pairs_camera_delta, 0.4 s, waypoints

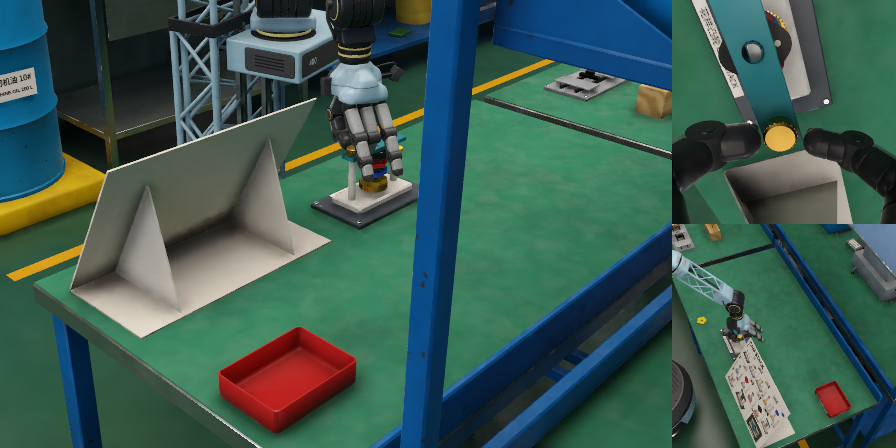R 33 -135 1656, 0 89 45, 46 40 -79, 31, tips 0 -29 157, 30 107 170, 0 25 159, -30 109 169. Base. Camera 1640, 2 -88 -47

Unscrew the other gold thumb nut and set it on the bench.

position x=-2 y=-1 z=+2 rotation rx=-0.8 ry=+39.1 rz=+20.9 grip=-1 thumb thumb_x=+0 thumb_y=+0 thumb_z=+0 index index_x=+0 index_y=+17 index_z=-12 middle middle_x=+0 middle_y=-1 middle_z=+0 ring ring_x=+0 ring_y=+14 ring_z=-11 | base forward=+0 left=+0 turn_left=+0.0
